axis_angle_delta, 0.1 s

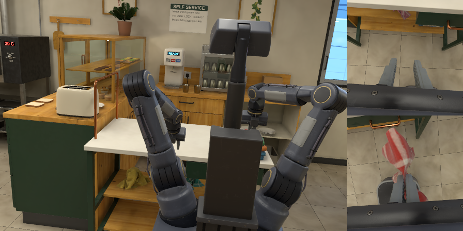R 403 -125 1013, 26 -1 -97, -2 -100 0, 3. L 414 225 920, 53 -1 -85, -2 -100 0, 30. Base. Camera -951 80 1452, 96 11 -27, 13 -99 6

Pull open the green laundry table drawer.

right position: 0.0 0.0 0.0; gripper: 0.5
left position: 0.0 0.0 0.0
base: 0.0 0.0 0.0
